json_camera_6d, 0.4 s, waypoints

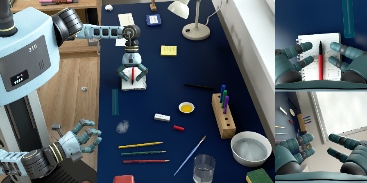R -118 119 1241, 83 -43 36, 7 -56 -83, 28, tips 19 -22 109, 19 22 109, -19 22 109, -19 -22 109. L -24 -42 1768, 2 98 21, -100 0 5, 33, tips 19 25 109, 19 -25 109, -19 -25 109, -19 25 109. Camera 1150, -4 -75 -66
{"right": {"position": [-0.118, 0.119, 1.241], "rotation": [-0.553, -0.712, 0.432, 0.070, -0.556, -0.828], "gripper": 0.028, "thumb": [0.019, -0.022, 0.109], "index": [0.019, 0.022, 0.109], "middle": [-0.019, 0.022, 0.109], "ring": [-0.019, -0.022, 0.109]}, "left": {"position": [-0.024, -0.042, 1.768], "rotation": [-0.052, 0.213, -0.976, -0.999, 0.004, 0.054], "gripper": 0.033, "thumb": [0.019, 0.025, 0.109], "index": [0.019, -0.025, 0.109], "middle": [-0.019, -0.025, 0.109], "ring": [-0.019, 0.025, 0.109]}}

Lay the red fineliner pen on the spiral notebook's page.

{"right": {"position": [-0.118, 0.119, 1.241], "rotation": [-0.560, -0.708, 0.429, 0.071, -0.557, -0.827], "gripper": 0.028, "thumb": [0.019, -0.023, 0.109], "index": [0.019, 0.022, 0.109], "middle": [-0.019, 0.023, 0.109], "ring": [-0.019, -0.023, 0.109]}, "left": {"position": [-0.024, -0.055, 1.756], "rotation": [-0.048, 0.221, -0.974, -0.999, -0.002, 0.048], "gripper": 0.034, "thumb": [0.019, 0.025, 0.109], "index": [0.019, -0.025, 0.109], "middle": [-0.019, -0.027, 0.109], "ring": [-0.019, 0.027, 0.109]}}
